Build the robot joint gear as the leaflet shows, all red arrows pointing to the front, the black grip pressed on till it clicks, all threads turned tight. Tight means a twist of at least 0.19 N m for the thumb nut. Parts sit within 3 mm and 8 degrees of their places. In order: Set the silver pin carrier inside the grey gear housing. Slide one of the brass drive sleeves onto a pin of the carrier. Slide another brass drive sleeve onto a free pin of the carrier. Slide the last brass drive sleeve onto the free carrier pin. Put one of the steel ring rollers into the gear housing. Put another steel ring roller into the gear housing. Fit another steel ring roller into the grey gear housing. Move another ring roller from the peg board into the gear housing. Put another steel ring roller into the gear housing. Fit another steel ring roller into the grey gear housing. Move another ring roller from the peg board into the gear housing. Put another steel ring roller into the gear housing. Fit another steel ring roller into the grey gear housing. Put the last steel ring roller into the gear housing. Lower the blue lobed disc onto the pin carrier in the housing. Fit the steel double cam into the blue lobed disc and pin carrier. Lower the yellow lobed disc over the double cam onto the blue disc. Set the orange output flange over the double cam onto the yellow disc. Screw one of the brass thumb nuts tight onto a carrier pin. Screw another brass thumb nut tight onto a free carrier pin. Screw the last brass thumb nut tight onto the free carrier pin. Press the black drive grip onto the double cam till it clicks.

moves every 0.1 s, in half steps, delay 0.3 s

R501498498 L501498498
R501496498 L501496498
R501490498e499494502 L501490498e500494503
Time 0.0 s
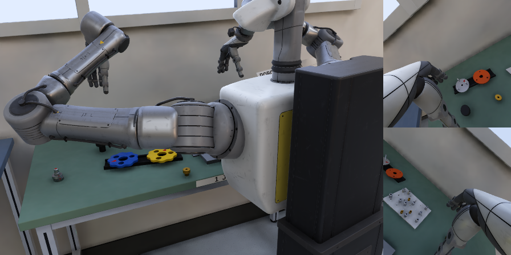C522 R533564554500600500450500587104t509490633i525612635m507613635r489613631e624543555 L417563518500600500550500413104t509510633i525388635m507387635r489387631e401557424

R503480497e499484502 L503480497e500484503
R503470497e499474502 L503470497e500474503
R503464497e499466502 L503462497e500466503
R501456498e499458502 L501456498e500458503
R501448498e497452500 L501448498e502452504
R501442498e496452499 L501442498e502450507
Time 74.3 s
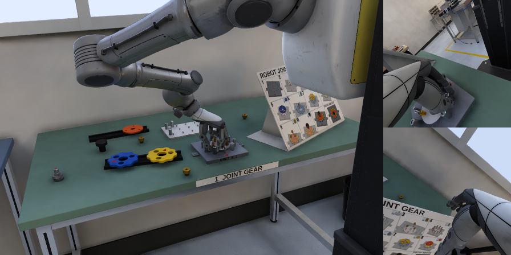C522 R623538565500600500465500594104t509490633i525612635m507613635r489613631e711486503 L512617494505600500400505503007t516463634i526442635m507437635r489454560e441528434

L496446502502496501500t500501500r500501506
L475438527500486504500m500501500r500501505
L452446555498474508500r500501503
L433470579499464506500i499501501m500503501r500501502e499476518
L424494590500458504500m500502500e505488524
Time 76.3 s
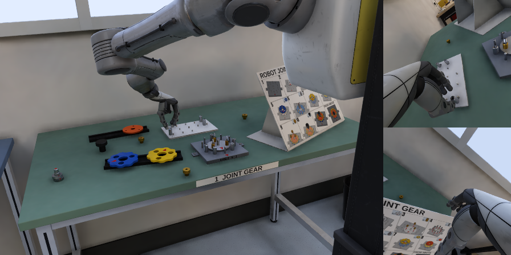C522 R624538564500600500465500594104t509490633i525612635m507613635r489613631e711486503 L470611545500600500427500432022t515469634i525430636m507430635r489457571e448525450

L499528497500498500500i500504500m500505500
L500520496t500497500i500503500m500505500
L500510496i500503500m500505500
L499504497t500497500i500504500m500505500
Lt500497500i500504500m500505500
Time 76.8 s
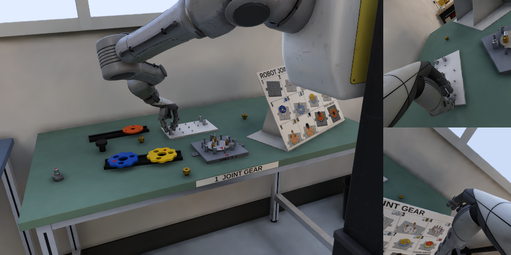C522 R623538565500600500465500594104t509490633i525612635m507613635r489613631e711486503 L470617545500600500427500431014t516466634i525436635m507436635r489457571e450529451

Lt500499500i500504500m501500500
L499492497t500498500i500500499m500501499
L500470496t501492498i499502499m500504498r500500498
L506446494502504501500t501488496i499503498m499506497r500500497
L533434482502518501500t501491497m499504498r500500497e480460498
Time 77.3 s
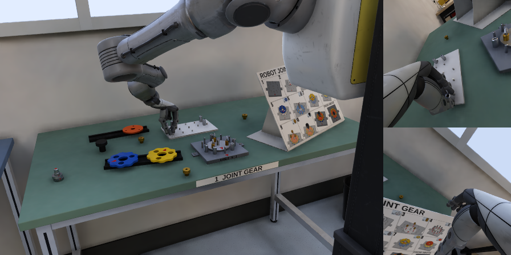C522 R624538565500600500465500594104t509490633i525612635m507613635r489613631e711486503 L470618545500600500427500431008t516464634i526441636m507440636r489457571e451530451

L566440466500534500500t501491498i499505499m499506498r500500497
L591462455498546499500t500491498i499506499r500500497
L606486448498554499500t501490497i499507498m500506497r500500497
L612496447498558499500t501488496m500507497r500499497
L613500445498560499500t501487496r500499497
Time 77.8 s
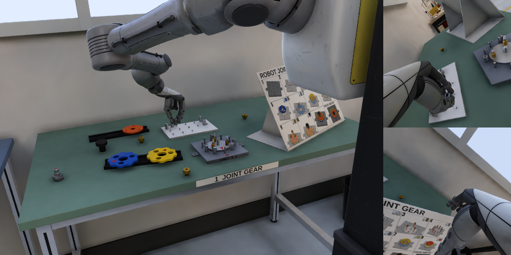C522 R623538564500600500465500594104t509490633i525612635m507613635r489613631e711486503 L479605541499600501417500444005t517462634i525440635m506441635r489457567e446522448

L613500445499560497500t501487496r500499497e526510536
L613500445499558497500t501488496
L612500447499558495500t501488496m500507496r500499498
L604504449498554492500t501488496
L574516464498540492500t500488496r500498499
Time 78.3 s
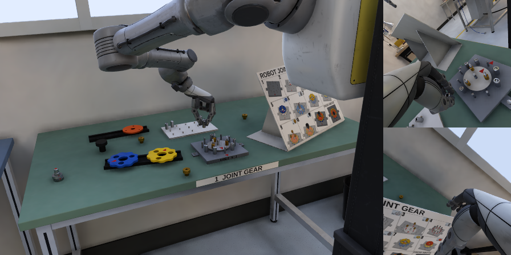C522 R623538565500600500465500594104t509490633i525612635m507613635r489613631e711486503 L507604527500600501400500493004t517462634i526441635m506441636r489455562e449523452

L543528478497524494500t500488496
L519522488t500488496
Lt500492498i499504499m500505498
L499498497501500498500t500492498
L499498497t500492497i499504498
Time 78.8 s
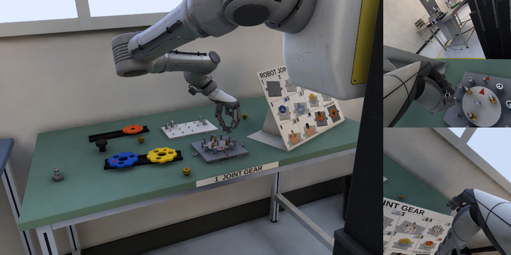C522 R624538565500600500465500594104t509490633i525612635m507613635r489613631e711487503 L527609518505600499404505528004t517462634i526441635m507441635r489453560e457529460

Lt500491497
L499500497t500491497
L499506497t500492498
L499514497499500502500t500492498
L499524497t500491498
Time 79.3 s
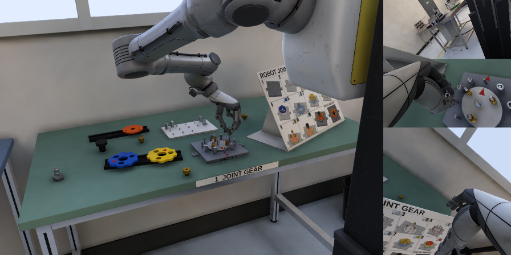C522 R624538565500600500465500594104t509490633i525612635m507613635r489613631e711486503 L528609518505600499404506529005t516462634i526441635m507441636r489453560e458530460

L499528497t500491497e514512508
L499518497
hold
hold
hold
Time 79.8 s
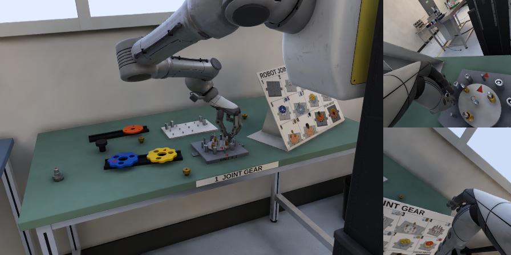C522 R624538565500600500465500594104t509490633i525612635m507613635r489613631e711486503 L528615518505600498404505529005t516462634i526441635m507441636r489453560e460532461

L499502497t500496499i499502500m500503499
L499506497t500500501i500501500m500501500
L499508497t500501500i500499500m500499500
L499506497
Lt500500499i500499499m500499499
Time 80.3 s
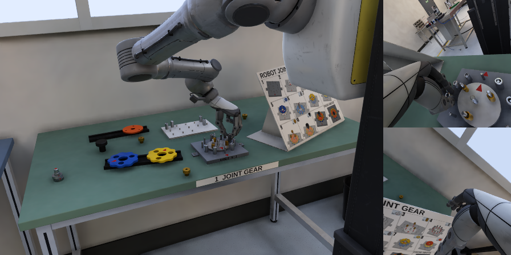C522 R624538565500600500465500594104t509490633i525612635m507613635r489613631e711486503 L528615518505600498404505529006t516463634i526440635m507441636r489453560e460533461

L499498497t500501500i500499500m500499500
L499494497t499505500i500494500m500495500
L498488499t499507500i500492500m500490499r500502505
L497470501500498500500t499505500i500493500r500503507
L493450508502492501500t500502500m499495500r500503507
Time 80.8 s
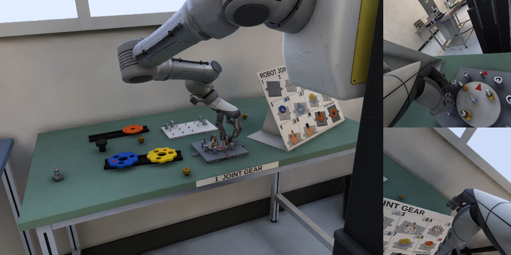C522 R624538565500600500465500594104t509490633i525612635m507613635r489613631e711486503 L528616518505600498404505529010t516465634i526439635m507439636r489453560e460534461

L480452542501466505500t500499500r500501506
L466466578500440507500i500499500e492472507
L455482601501424505500e500480512
L451492608502418504500r500500501
L450498610501416503500
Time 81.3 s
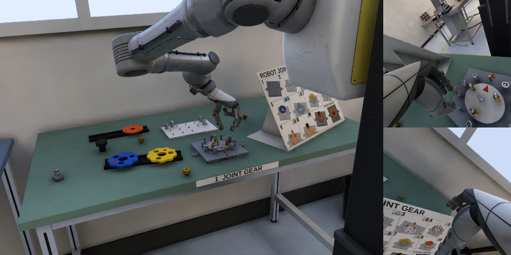C522 R624538565500600500465500594104t509490633i525612635m507613635r489613631e711486503 L525608524502600499401502513023t515470634i526431635m507429635r489457569e457529460

L451500608502416501500
L453498609503416499500
L453498609504416500500
L453500609503418502500
L455506601503424502500
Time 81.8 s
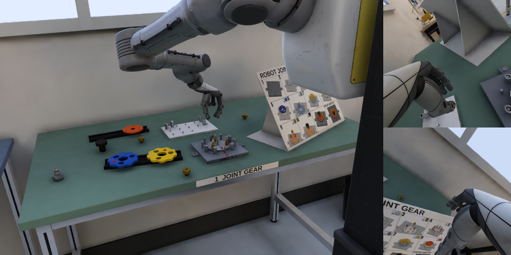C522 R624538565500600500465500594104t509490633i525612635m507613635r489613631e711486503 L513606553500600498418499443023t515469634i526430635m506429635r489456571e459526464

L467518573503444502500e558526536
L480528542503464502500
L490520517
L496508502503494502500
hold
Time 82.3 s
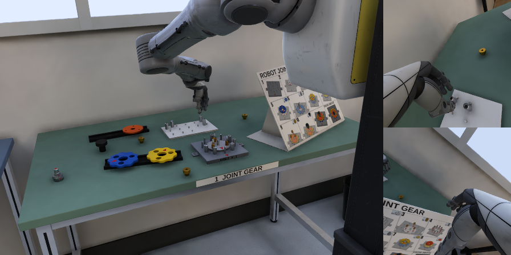C522 R624538565500600500465500594104t509490633i525612635m507613635r489613631e711486503 L503609578501600499467499406023t515469634i526430635m506429635r489456571e471531472

hold
L498510496t500499500m500502500
L498522496t501496500i499504500m500505500
L499530497m500505500
L499528497t501496501m500505500
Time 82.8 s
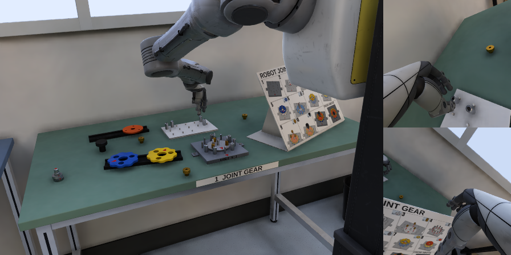C522 R624538565500600500465500594104t509490633i525612635m507613635r489613631e711486503 L502611579500600500471500404023t515469634i526430635m506429635r489456571e474533473

L500520496t500497501i500504501m500505500
L499508495t501496500m500505500
L500502496t501494500i500505500m500505500
L499500497t501494500i500507500m500505500
Lt500499499i500503499m500501499
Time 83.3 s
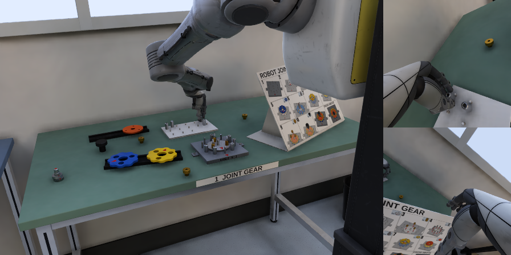C522 R624538565500600500465500594104t509490633i525612635m507613635r489613631e711486503 L502618580500600500471500404011t516464635i525435636m506437636r489456571e478536474

L500494496t501494497i499504498m500502498
L500472496t501488495i499505497m500504497r500500497
L499448490t501486496i499506498m500505498
L500434465t501490497i499506498m500504498r500500497
L500438433500496500500t501490497i498507498r500500497
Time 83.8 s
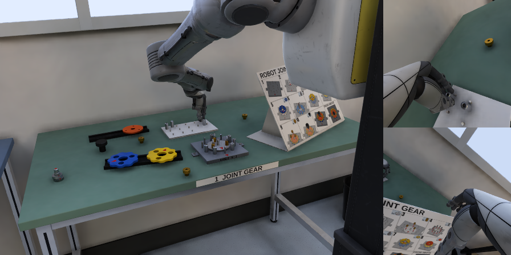C522 R624538565500600500465500594104t509490633i525612635m507613635r489613631e711486503 L502617579500600500471500404005t517461634i526438636m506441635r489456571e478537474

L498460404t501489496i498508497m500504498r500500497
L499484386499494497500t501488496i498509497m500505498r500500497e431510420
L501498378498494499500t501488496r500499497e439516414
L501500378498494499500t501488496r500499497e448516414
L500502380498494499500t501488496r500499497
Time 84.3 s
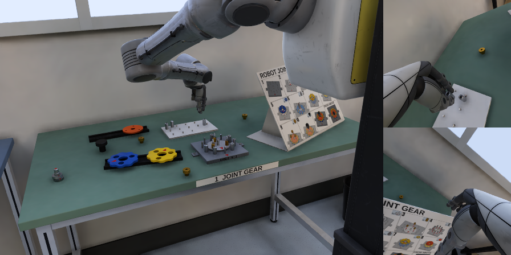C522 R624538565500600500465500594104t509490633i525612635m507613635r489613631e711486503 L502604565499600501474501404003t517459634i526438636m507441634r489456566e463534463

L500504380498494499500t501488496r500499498
L500502380498494499500t501488496r500499498
L500502380501496498500t501488496r500499499
L500504380504496498500t501488496r500499499
L500508389505494499500t501488496e482512404
